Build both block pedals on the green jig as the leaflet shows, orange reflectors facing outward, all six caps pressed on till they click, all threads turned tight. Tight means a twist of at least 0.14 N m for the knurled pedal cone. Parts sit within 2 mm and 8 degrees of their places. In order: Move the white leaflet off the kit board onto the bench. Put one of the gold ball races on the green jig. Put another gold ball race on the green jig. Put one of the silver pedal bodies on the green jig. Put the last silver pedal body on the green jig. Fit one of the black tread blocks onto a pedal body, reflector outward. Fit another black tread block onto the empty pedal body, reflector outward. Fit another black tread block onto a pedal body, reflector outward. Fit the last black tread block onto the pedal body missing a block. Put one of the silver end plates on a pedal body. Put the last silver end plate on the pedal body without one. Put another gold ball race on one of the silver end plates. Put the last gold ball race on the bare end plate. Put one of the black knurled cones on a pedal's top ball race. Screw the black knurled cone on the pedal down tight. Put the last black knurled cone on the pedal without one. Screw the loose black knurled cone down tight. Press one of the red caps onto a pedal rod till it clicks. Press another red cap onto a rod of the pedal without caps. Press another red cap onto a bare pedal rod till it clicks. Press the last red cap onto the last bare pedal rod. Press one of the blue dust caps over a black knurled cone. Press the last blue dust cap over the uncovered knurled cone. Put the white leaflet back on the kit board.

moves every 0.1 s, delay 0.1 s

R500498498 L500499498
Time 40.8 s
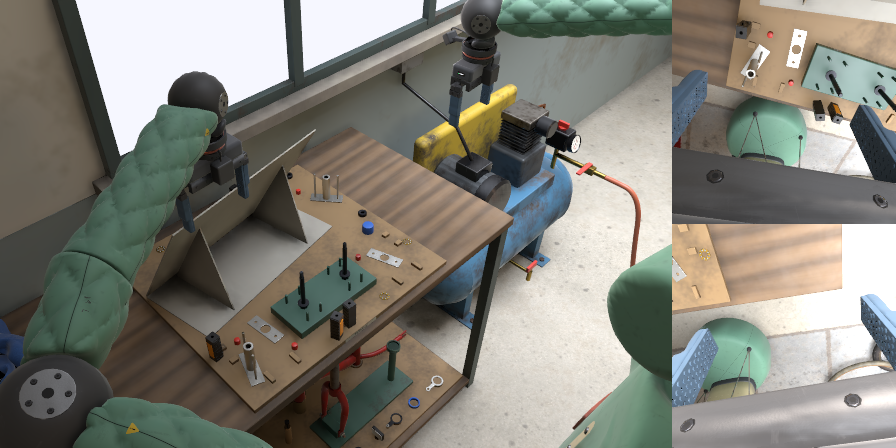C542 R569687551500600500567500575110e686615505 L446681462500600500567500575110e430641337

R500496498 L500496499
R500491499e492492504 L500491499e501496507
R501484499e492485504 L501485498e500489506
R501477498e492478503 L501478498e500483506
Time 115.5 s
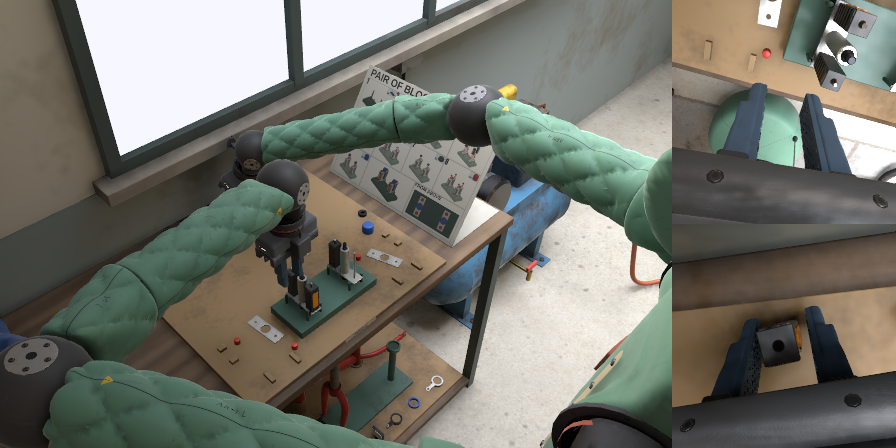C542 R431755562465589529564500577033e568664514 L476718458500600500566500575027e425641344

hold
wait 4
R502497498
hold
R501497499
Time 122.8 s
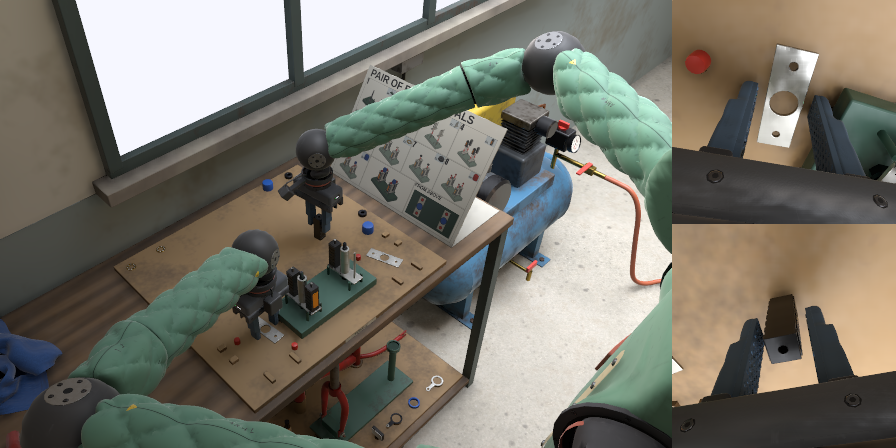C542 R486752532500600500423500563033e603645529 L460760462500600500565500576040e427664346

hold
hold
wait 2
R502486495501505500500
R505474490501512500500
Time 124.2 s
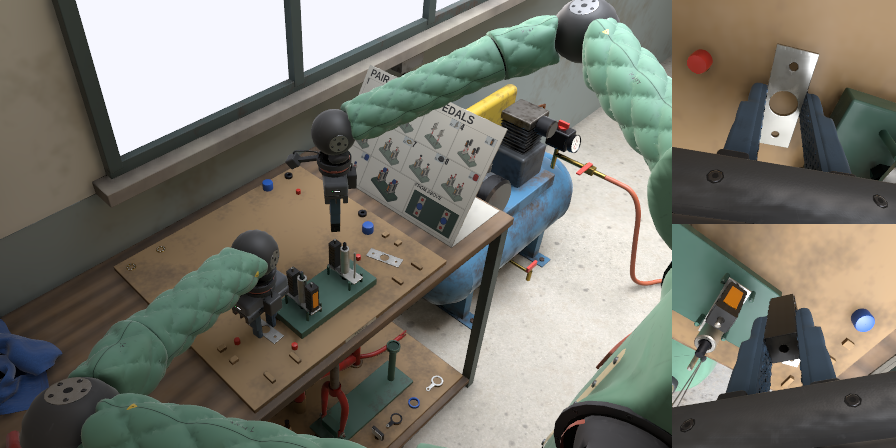C542 R496727511500600500498500600019e614629530 L460760462500600500565500576027e427664346

R506475465500534500500e494488497
R509477463500534500500e495488497
R516485464499532499500e501493499
R521493466499530500500e505496500
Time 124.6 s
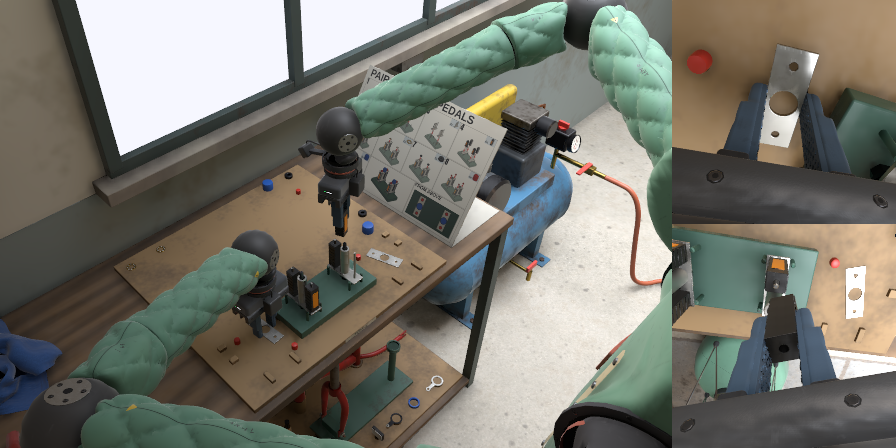C542 R500717496500600500546500589019e615622529 L460760462500600500565500576027e427664346

R518506477500522500500
R511514488500515500500
R504511495500508499500
hold
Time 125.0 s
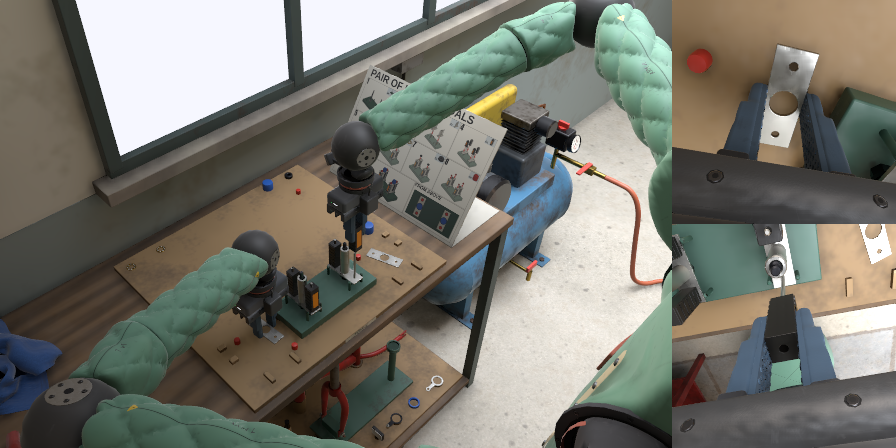C542 R507720489500600500570500571019e618622530 L460760462500600500565500576027e427664346

R500499498500500500500
hold
hold
R499500499500499501500
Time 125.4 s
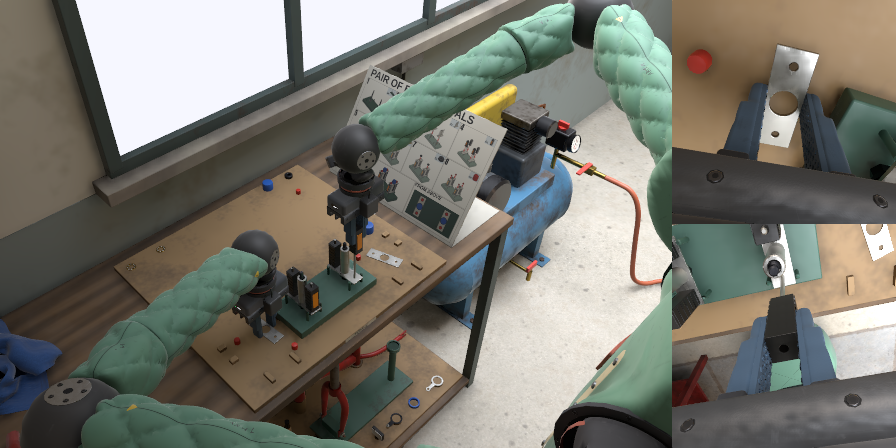C542 R507721488501600500571500570019e618622530 L460760462500600500565500576027e427664346

R498502499
R499505499
R500506499
R501504499
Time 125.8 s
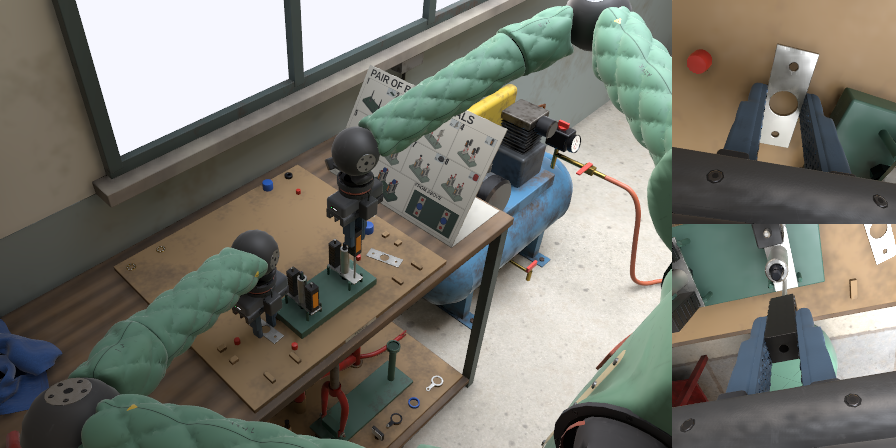C542 R506723488500600499570501571019e618623530 L460760462500600500565500576027e427664346

hold
hold
hold
R500509499
R501519499
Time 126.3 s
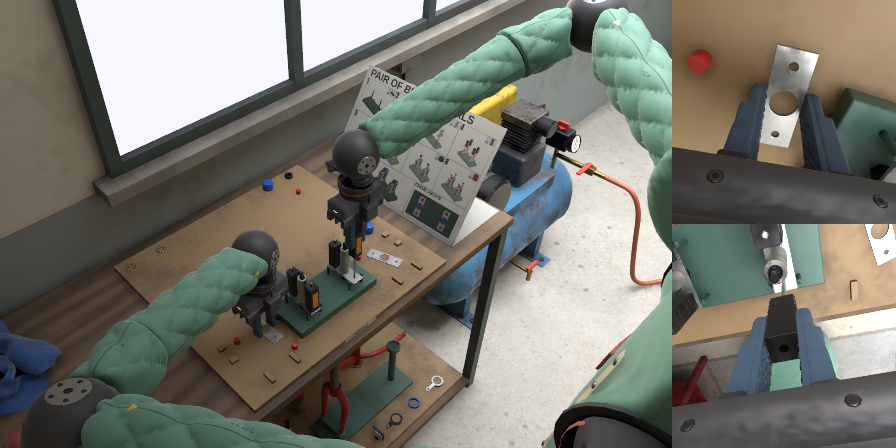C542 R506724489500600499570501571019e618624530 L460760462500600500565500576027e427664346

R501524499e487512500
R500522498e488510500
R500521498
R501521499
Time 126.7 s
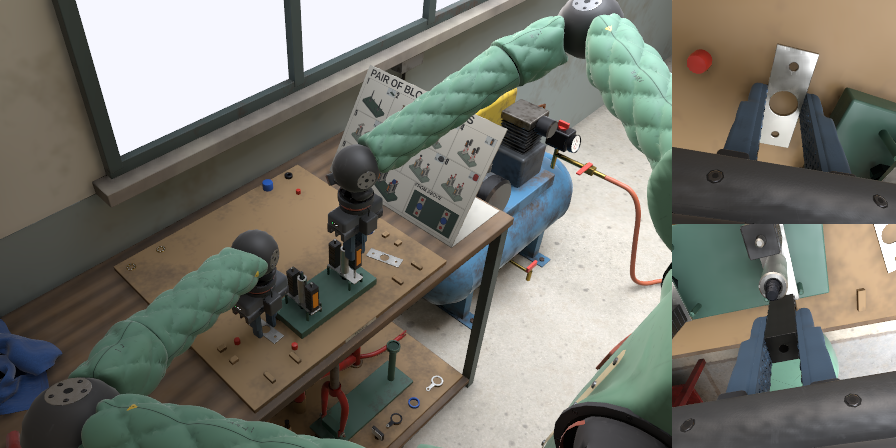C542 R506734489500600499570501571019e615628530 L460760462500600500565500576027e427664346

R501516499
R501509499
R500503499
R500501499501499500510
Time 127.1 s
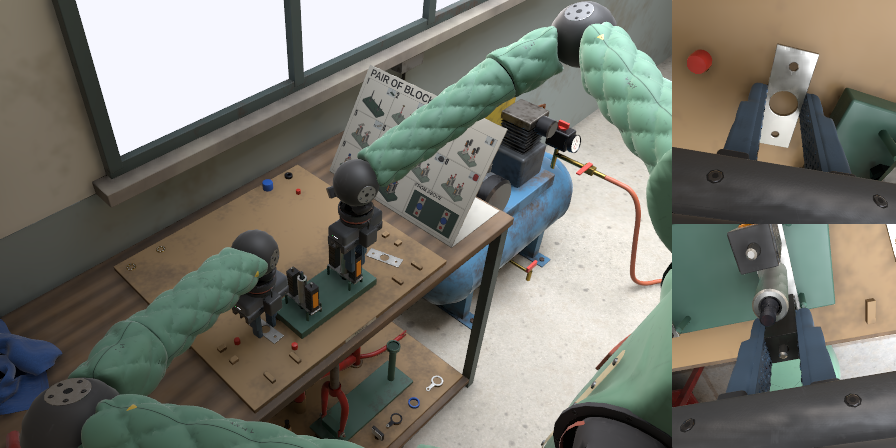C542 R506741489500600499570501571019e614632530 L460760462500600500565500576027e427664346

R500499499501499500508
R501499499500500500500
hold
R500496499 L501497499
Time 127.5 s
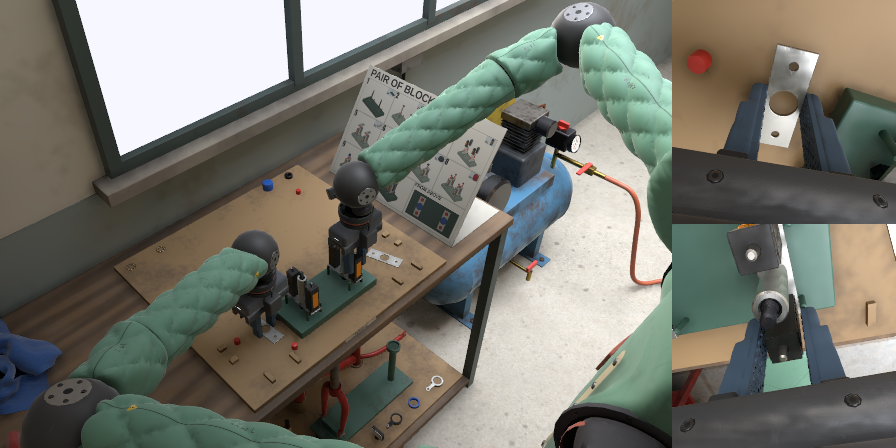C542 R506741489500600500570500572027e614632530 L460760462500600500565500576027e427664346

R500481498 L501482499
R501465499500499500513e501486498 L502464500
R504459503500497500500 L506451499500502500500
R509465509501495500500 L513447497500503500500
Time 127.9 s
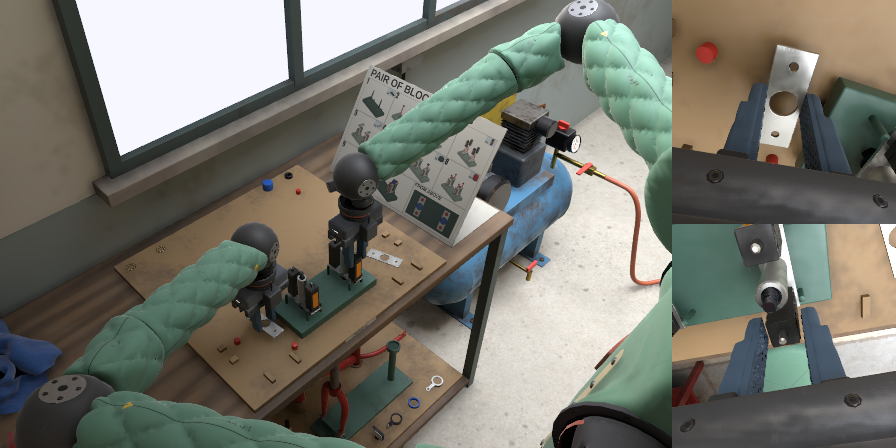C542 R506735489500600500570501572027e616629530 L460753462500600500565500576027e426660346

R516488519501493500500 L517448494500504499500e499476501
R522511527500491500500 L519449490500504499500
R524530531500489499500e517519504 L520456494500503500500
R523538530500489499500e514521504 L521466502499503500500
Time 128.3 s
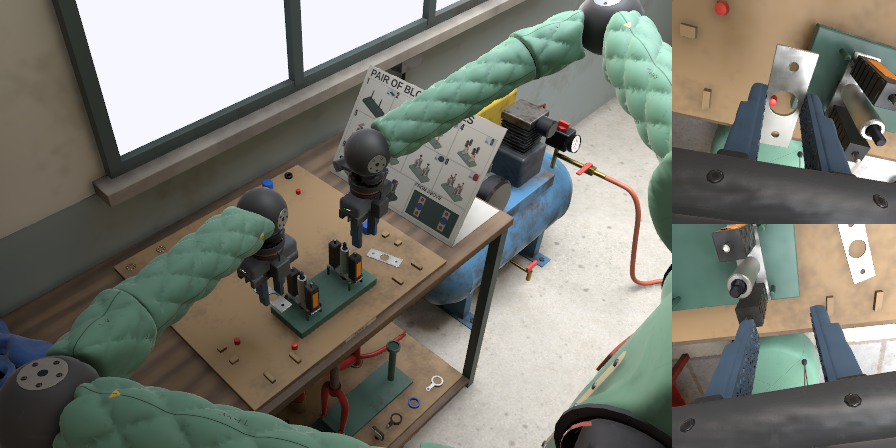C542 R513729496499600500562500578040e626627531 L467732460500600501569499573027e425649343

R521537530500490500500e513520503 L522484518499503500500
R520535530501491500500e510519502 L523500529500503499500
R515531524501493500500e505518502 L519510528500503499500
R509525513e496515501 L511510519
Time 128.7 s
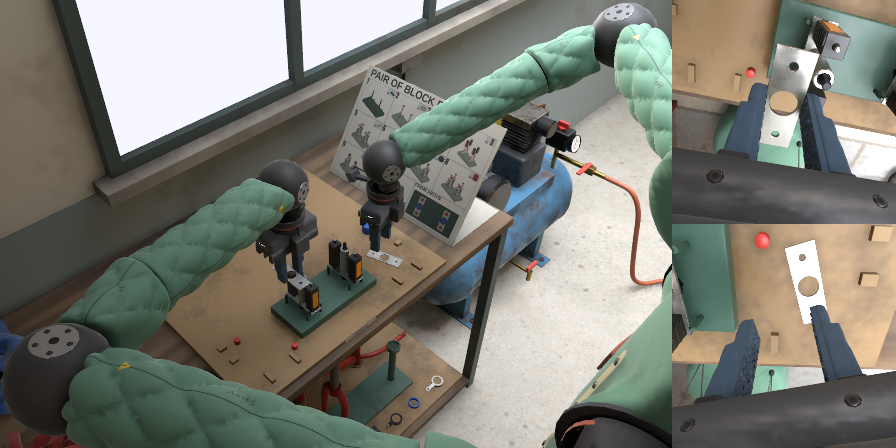C542 R522745510500600500549500587040e634634533 L476724467500600500572500570027e428645352

R504514504e495510501 L505506508
hold
hold
hold
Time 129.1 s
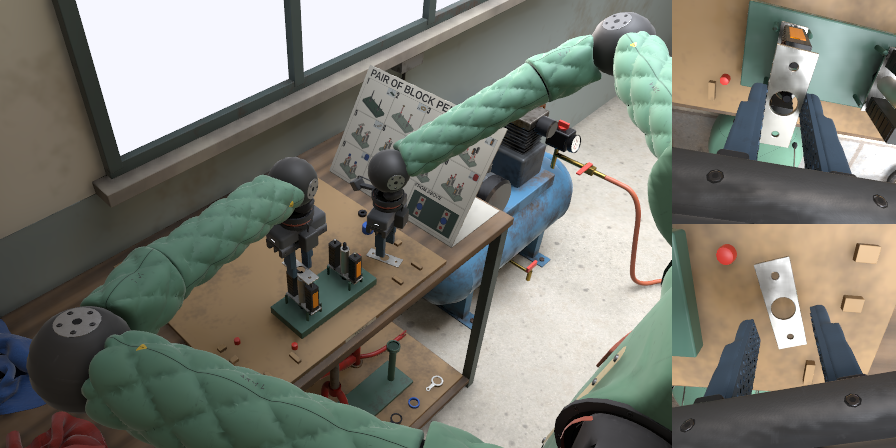C542 R524752514500600500547500588040e635638533 L479727473501600500573499569027e430646358

hold
L500499500
R499498500 L500499500
R499498500 L500499500
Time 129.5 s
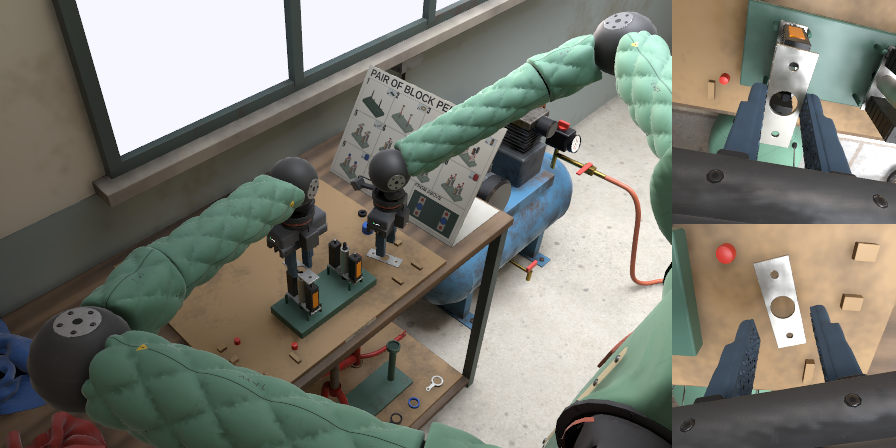C542 R524753514500600500547500588040e635638533 L479727473501600500573499568027e430647358

hold
hold
hold
R500506498 L501498498500500501500
R500514497
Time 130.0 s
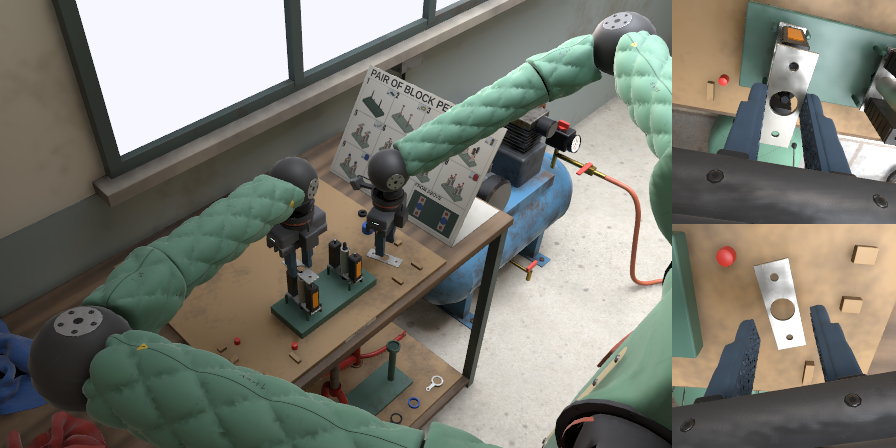C542 R524752515500600500547500588040e635638533 L479728473501600500573499568027e430647358

R501516497 L501500498
R500513498 L501501499
R500508499 L501505499
R500503499500500500460 L501508498
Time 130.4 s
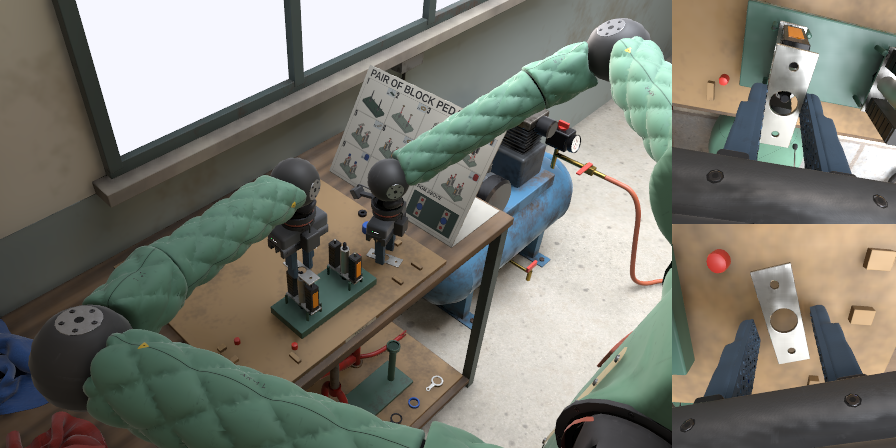C542 R524759514500600500547500588040e633641533 L480728473500600500573500568027e430647359

L500508498
R500499499 L500505499
R500499499 L500502499
hold
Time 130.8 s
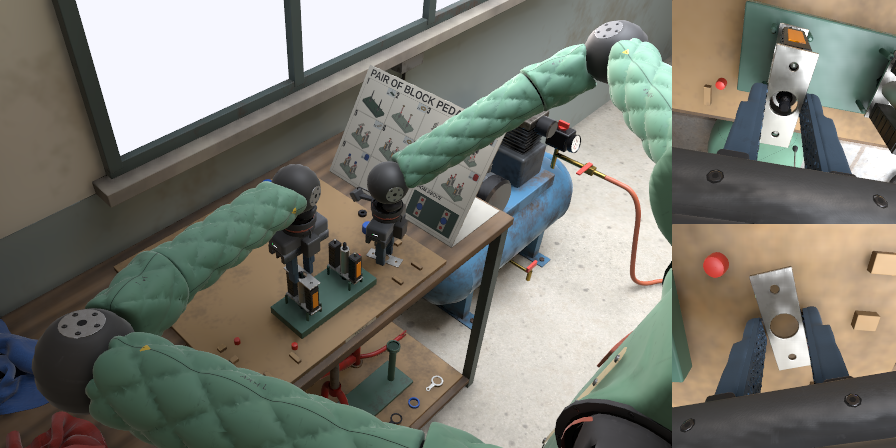C542 R524760514500600500547500588027e632642533 L480732473500600500573500568027e430649359

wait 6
L501498497
hold
hold
L501499497
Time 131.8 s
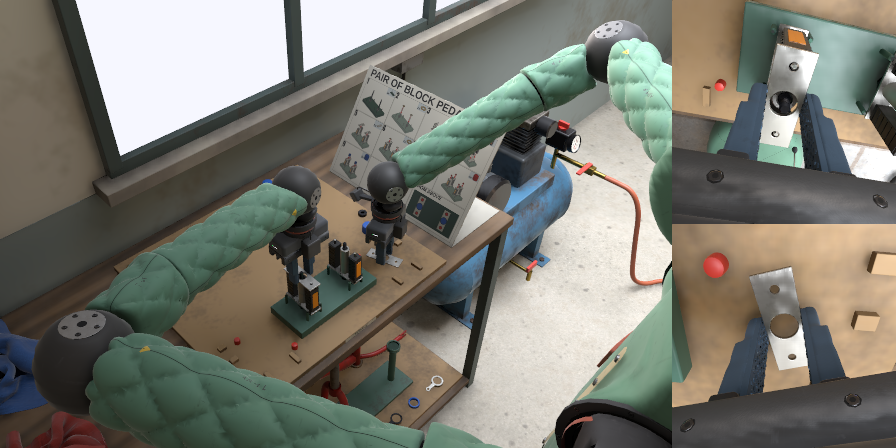C542 R524760514500600500547500588027e632642533 L480732473500600500573500568027e430649359

L501500497
L501502497
L501503497
hold
hold
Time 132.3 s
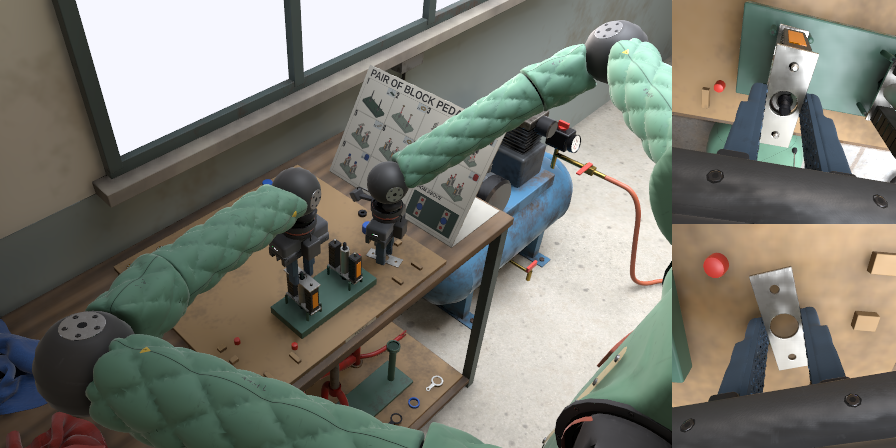C542 R524760514500600500547500588027e632642533 L480733473500600501573500569027e430650359

L500500497500498500500
L499500497500497500500
hold
L500500496
L500500496499502500500
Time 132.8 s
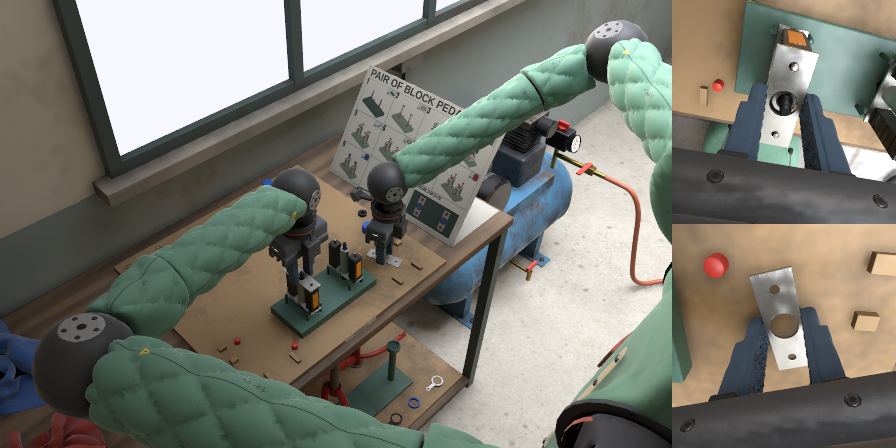C542 R524760514500600500547500588027e632642533 L480733473500600501571499570027e430650358

L501500496499505500500
L502500496
L502500497
L502500497499498500500
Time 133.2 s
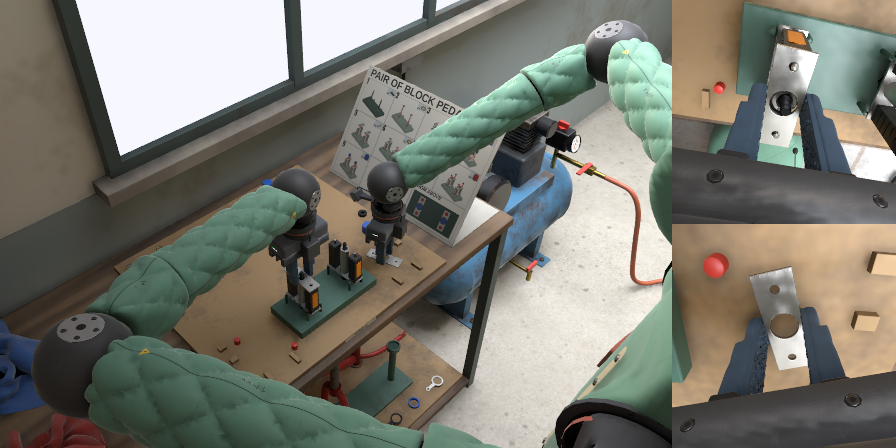C542 R524760514500600500547500588027e632642533 L480733473500600501574499568027e430650358

L501500498499496500500
L500500498499499500500
L499500497499503500500
L500500497
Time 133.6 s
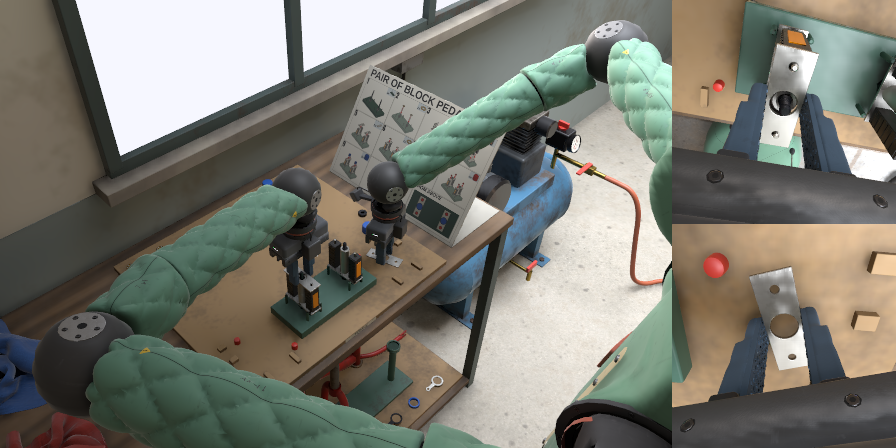C542 R524760514500600500547500588027e632642533 L480733473500600501572500569027e430650359

L500500497500499500500
L501500497
hold
L501500497499500500500
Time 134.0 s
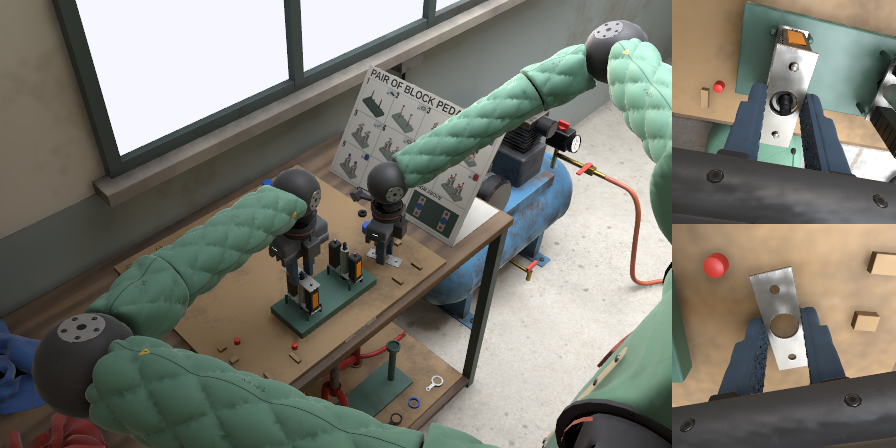C542 R524760514500600500547500588027e632642533 L480733473500600501573499569027e430650358

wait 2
L500500497499498500500
L499500498499496500500
L498500497
L499500495
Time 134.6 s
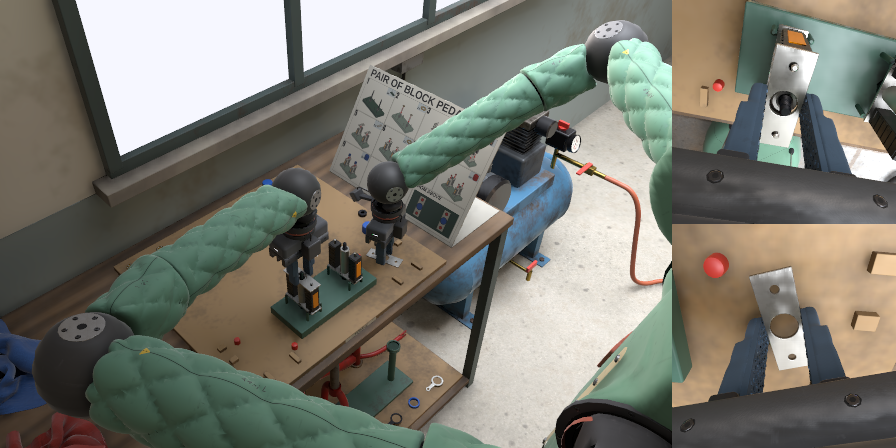C542 R524760514500600500547500588027e632642533 L480733473500600501571500571027e430650359

L500500495500504500500
L502500495499508500500
hold
L503500497
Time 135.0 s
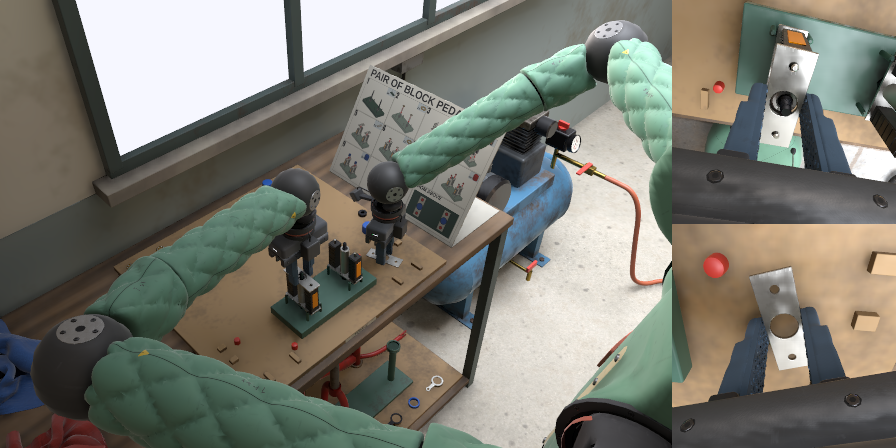C542 R524760514500600500547500588027e632642533 L480733473500600502574499567027e430650358

L502500498499497500500
L501500499499494500500
L499500498499499500500
L498500497499505500500
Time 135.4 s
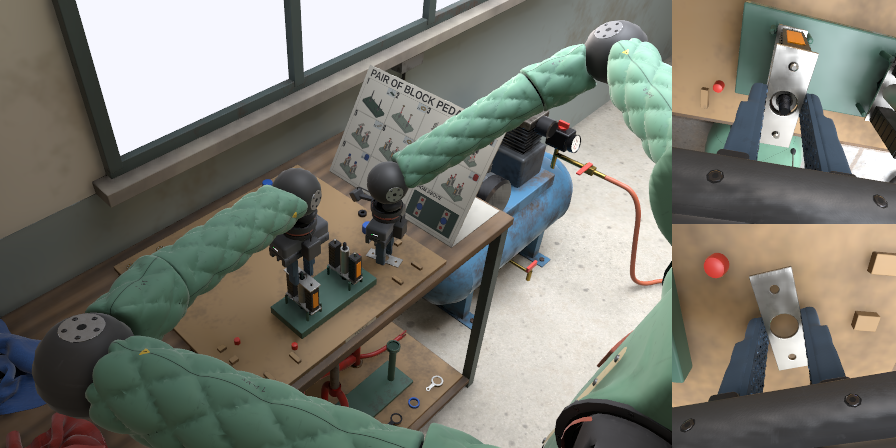C542 R524760514500600500547500588027e632642533 L480733473499600501572500570027e430650359

L499500497500503500500
L500500496500498500500
hold
L501500497499499500500
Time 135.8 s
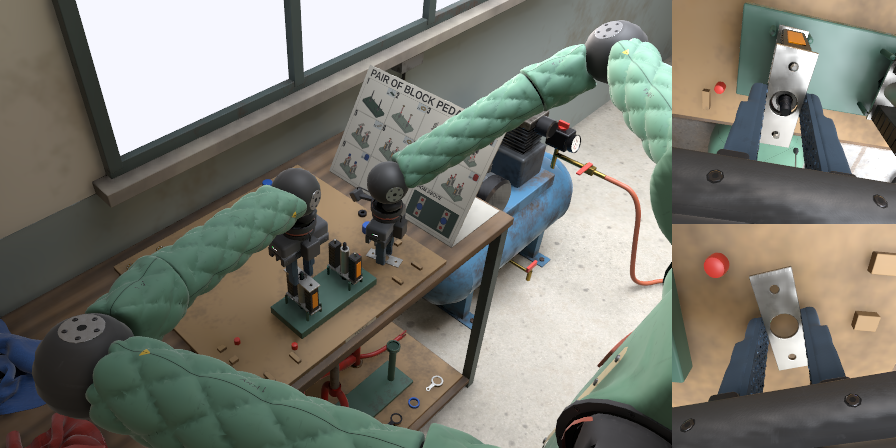C542 R524760514500600500547500588027e632642533 L480733473500600501573499568027e430650358

hold
hold
L500493497
L500486497
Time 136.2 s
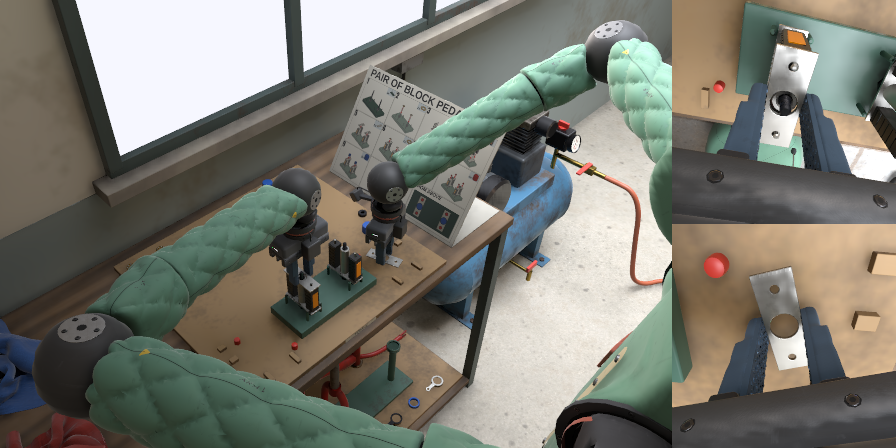C542 R524760514500600500547500588027e632642533 L480733473500600501573500569027e430650358

L500482497
L500484497
L500491498
hold
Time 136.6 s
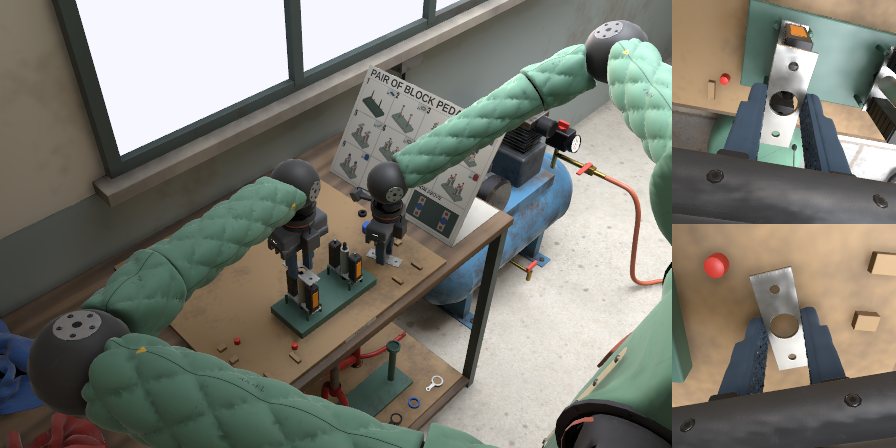C542 R524760514500600500547500588027e632642533 L480727472500600500573500569027e430647358

hold
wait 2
L501498500
L502498501
L502501501
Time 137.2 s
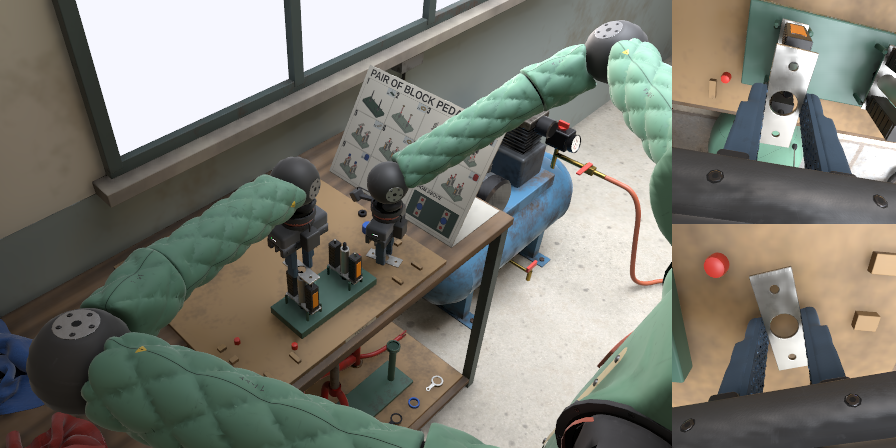C542 R524760514500600500547500588027e632642533 L480727472500600500573500569027e430647358

L501504500
L500507499
L499509499
L500508499
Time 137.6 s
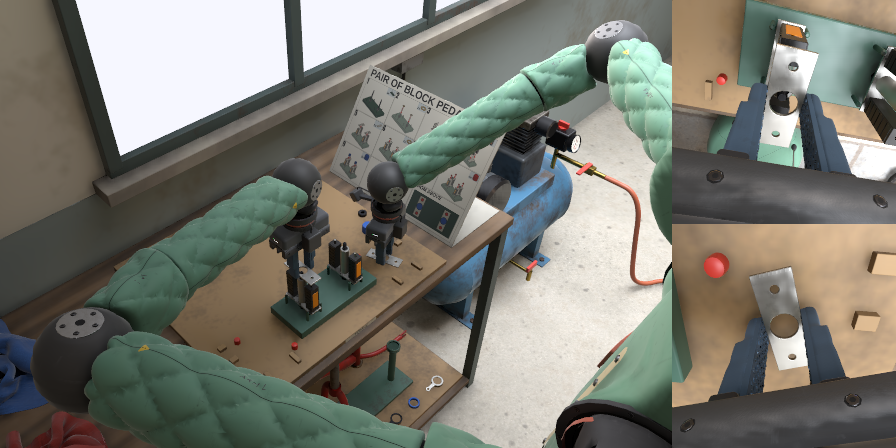C542 R524760514500600500547500588027e632642533 L480729473500600500573500569027e430648359

L500505499
hold
hold
hold
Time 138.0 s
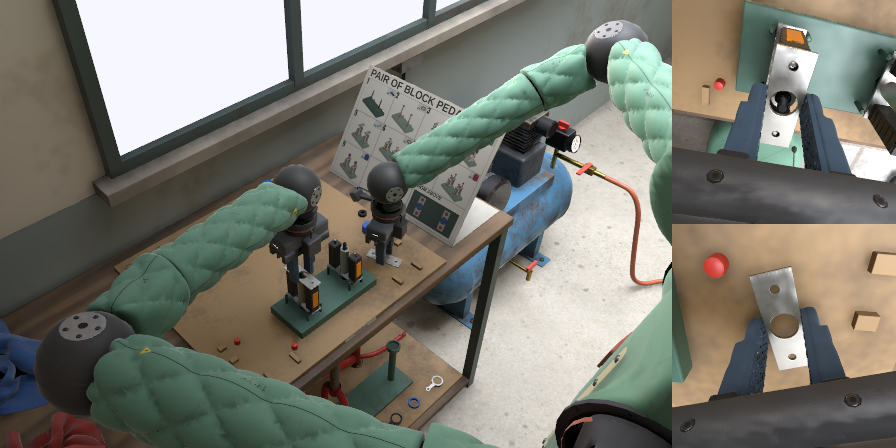C542 R524760514500600500547500588027e632642533 L480732473500600500573500569027e430650359

L501500499
L501502499
L501503499
L501502499
L501501499
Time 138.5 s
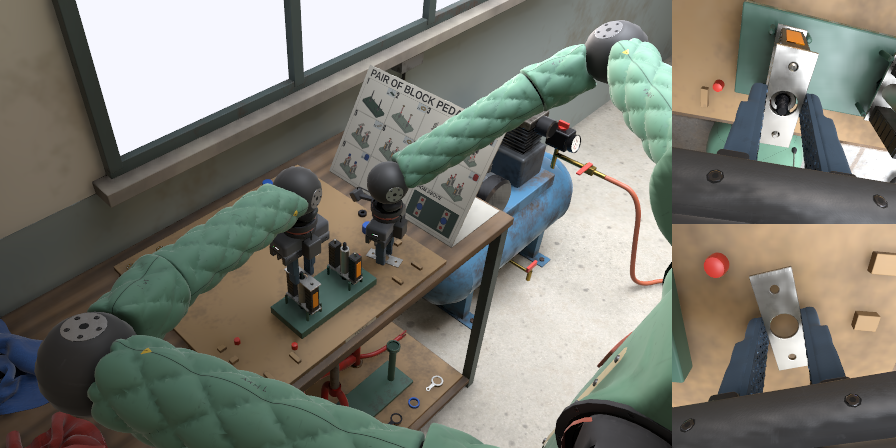C542 R524760514500600500547500588027e632642533 L480733473499600500573500569027e430651359

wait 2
L500501499500499499500
L500501500500497499500
L500501499
L500501498
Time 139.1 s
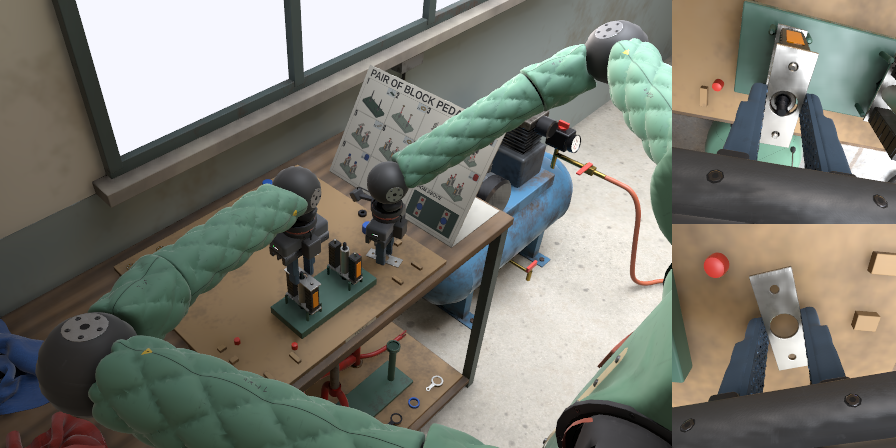C542 R524760514500600500547500588027e632642533 L480733473500600500571500570027e431651360

L501501498501503500500
L502501498500505500500
L502501498500504500500
L502501499
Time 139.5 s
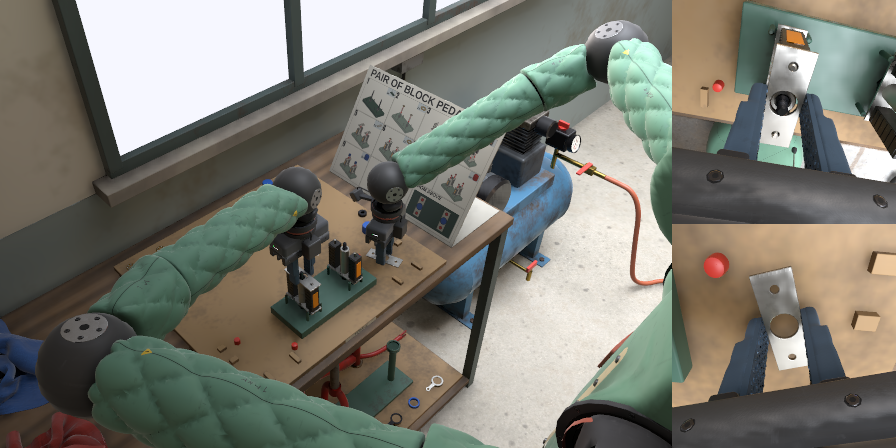C542 R524760514500600500547500588027e632642533 L480733473500600500573500568027e431651359

L502499500500498499500
L501499500500495499500
L501499500501499500500
L500498499501504500500
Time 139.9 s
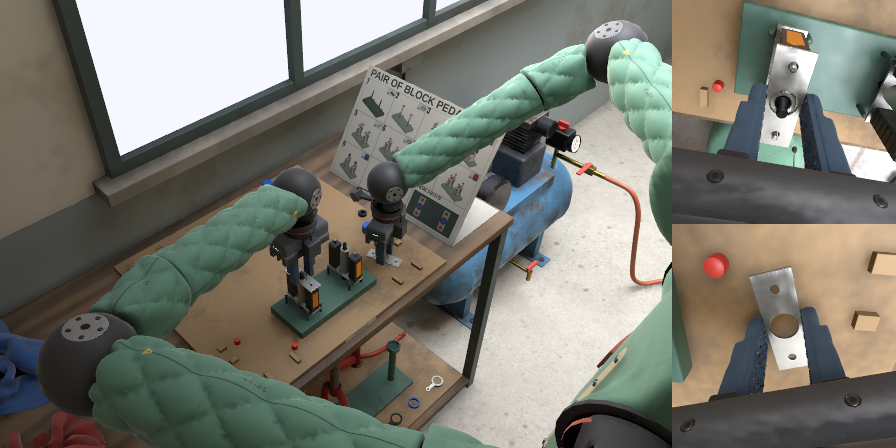C542 R524760514500600500547500588027e632642533 L480734473500600499572500570027e431651360

L501498499500502499500
L501498499500499499500
L501499499501498500500
hold
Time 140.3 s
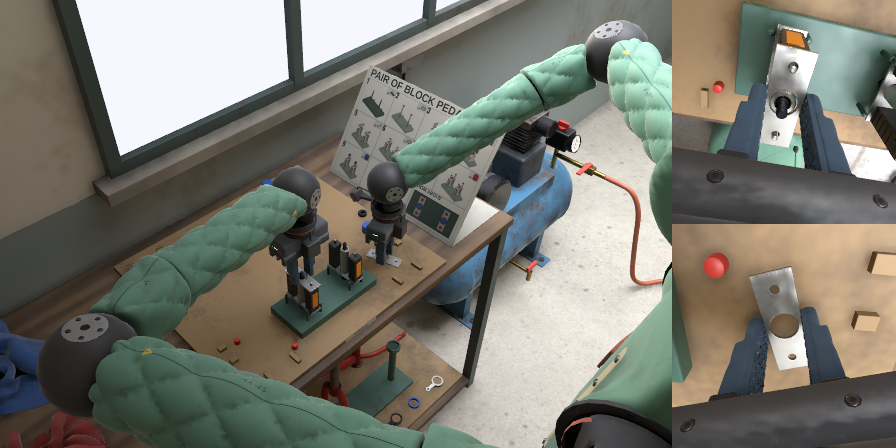C542 R524760514500600500547500588027e632642533 L480733473500600500573500568027e431651360

L501499499500500500500
hold
L501498499500500500510
L501498499501500500508
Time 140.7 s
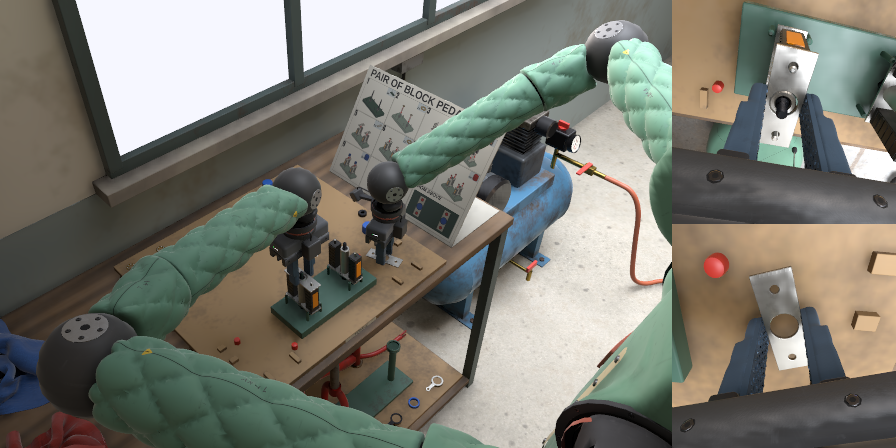C542 R524760514500600500547500588027e632642533 L480734473500600500573500569027e431651360

hold
L500499498
R500497498 L500497498
R499485497500502500500e496494500 L497488500
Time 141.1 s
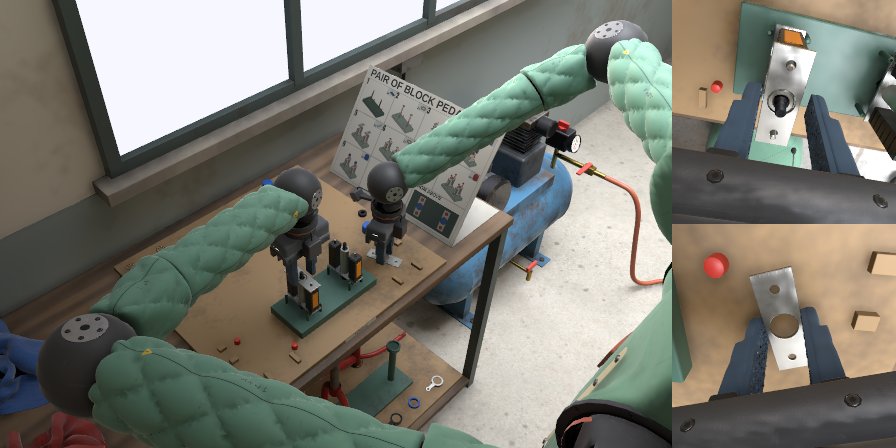C542 R524760514500600500547500588027e632642533 L480733473500600500573500569035e431651359

R496471495500504500500e495487499 L490479503
R490460490500505500500e494491499 L474480509502500501500e501492502
R485457484500507500500e487487498 L458488515503500503500
R481455482500508500500e482481498 L448494521504500505500
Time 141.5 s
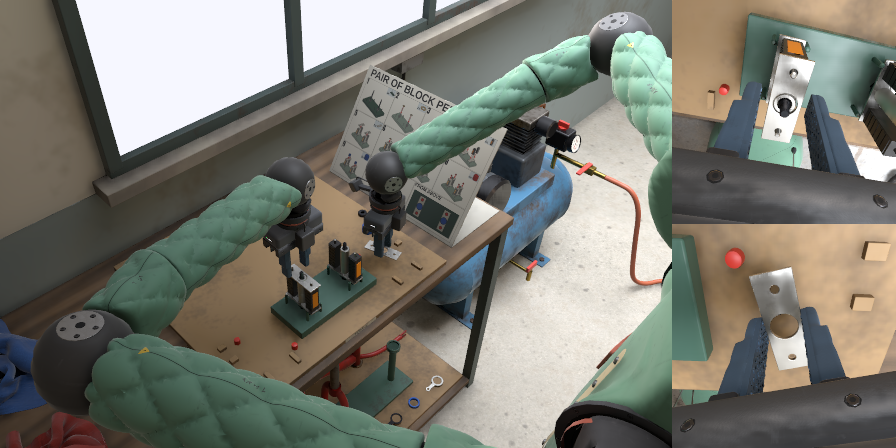C542 R522751512500600500551500586027e633638533 L475728475499600501573500569035e430648358

R481459480500508500500e481484498 L447503520505500505500
R479460479500509500500e477484497 L446506519506500505500
R477462476500509500500 L445510518506499506500
R474472475500508500500 L447512517507499506500
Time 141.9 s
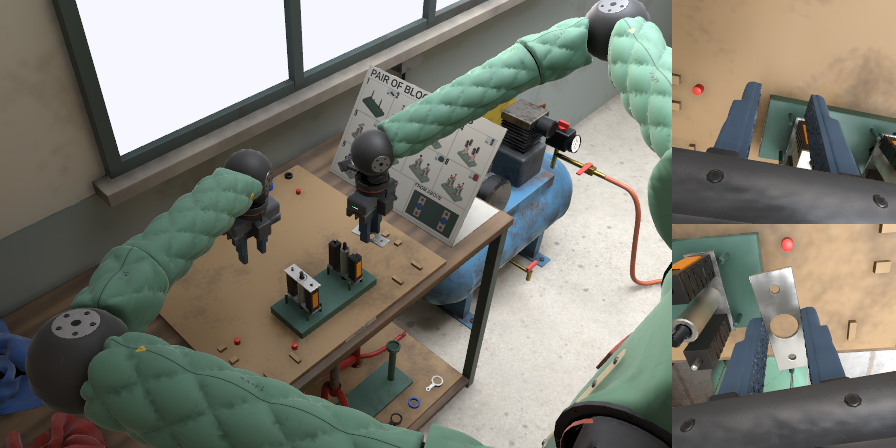C542 R513733504500600500562500579027e627628532 L452728484492599508573500569035e430647357

R473482475500507500500 L447514516507500506500
R479495482500505500500 L445516515507500506500
R488506489500503500500 L446517514507500506500
R495507495 L447517514507500507500
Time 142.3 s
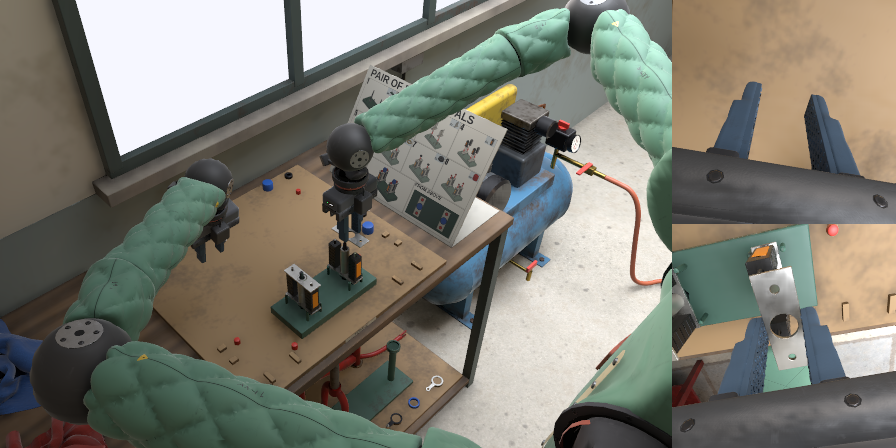C542 R503725495500600500569500572027e617625530 L428734491485597516572500569035e430652358

L447516515506500507500
L446514515506500506500
L447514515507500506500
L448516515506500506500
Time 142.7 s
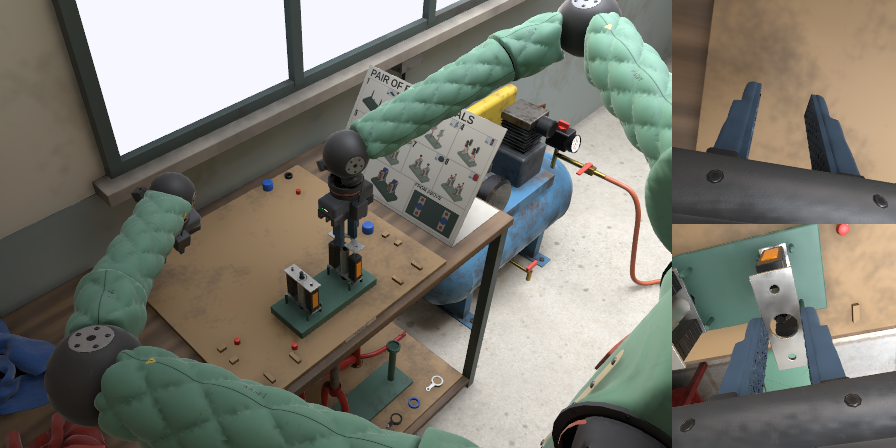C542 R502727494500600500570500571027e615626530 L405742497476594524572500569035e431658361

L452517516506500505500
L462517514505499504500
L474515510503499503500
L487509505502500502500
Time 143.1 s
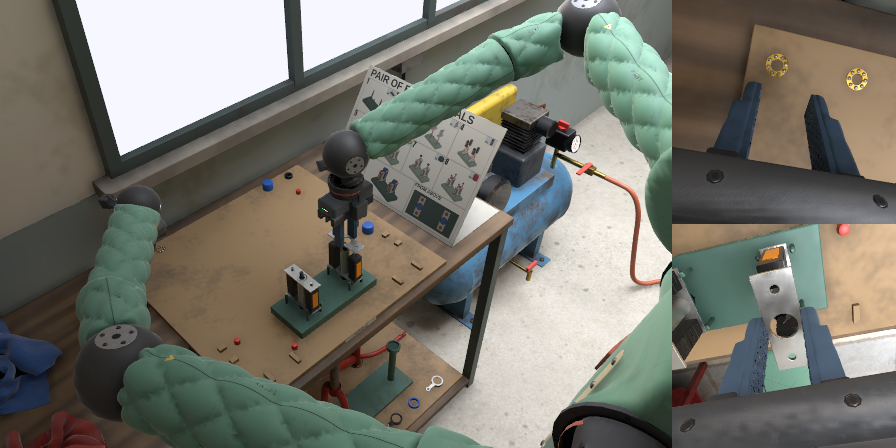C542 R502727494500600500570500571027e615626530 L385749504470590531572500570035e436665368

hold
hold
hold
hold
